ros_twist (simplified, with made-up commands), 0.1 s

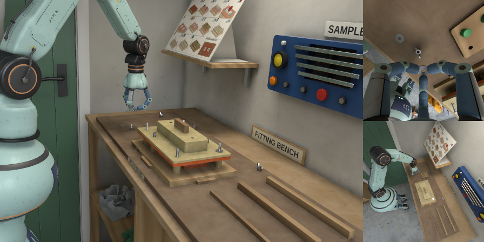R 405 212 105, 0 1 -100, 37 -93 -1, 18, tips 0 -18 132, 15 8 132, -14 8 132. Base. Camera -24 -1071 475, 43 86 -29, 90 -43 6

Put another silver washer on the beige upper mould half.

twist: {linear: {x: -0.022, y: -0.256, z: 0.051}, angular: {x: 0.01, y: 0.04, z: 0.58}}
gripper: {position: 0.003}
thumb: {thumb_x: 0.000, thumb_y: 0.000, thumb_z: 0.000}
index: {index_x: 0.000, index_y: 0.000, index_z: 0.000}
middle: {middle_x: 0.000, middle_y: 0.000, middle_z: 0.000}
cmd_vel: {linear: {x: 0.000, y: 0.000}, angular: {z: 0.00}}
